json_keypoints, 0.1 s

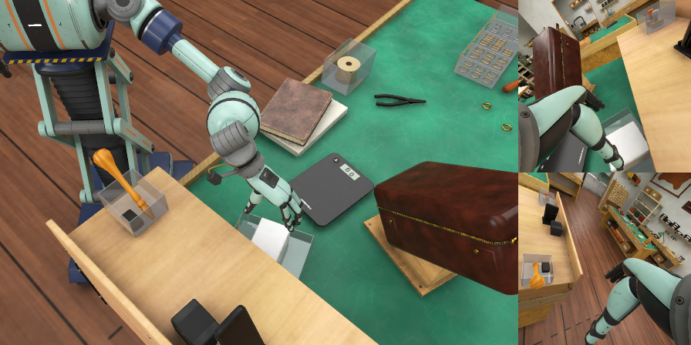R 452 39 1306, 0 0 -100, 100 0 0, 96, tips 15 -12 123, 21 106 124, 4 106 125, -13 107 122. L 610 571 1047, 7 -3 -100, -44 -90 0, 95, tips 15 9 124, 21 -100 126, 4 -103 126, -13 -103 122. Camera 1111 510 1895, -60 4 -80, 6 100 1
{"right": {"points": [452.0, 39.1, 1425.6, 394.0, 38.9, 1305.6, 510.0, 38.7, 1305.6], "thumb": [14.9, -12.0, 123.1], "index": [21.1, 105.6, 124.2], "middle": [3.9, 106.3, 125.3], "ring": [-12.6, 106.7, 121.6]}, "left": {"points": [601.3, 575.3, 1166.3, 584.8, 519.4, 1046.7, 635.1, 622.8, 1046.7], "thumb": [15.3, 8.7, 124.1], "index": [20.6, -99.9, 126.0], "middle": [3.9, -102.5, 125.7], "ring": [-12.7, -102.9, 121.7]}}

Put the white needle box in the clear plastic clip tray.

{"done": true}
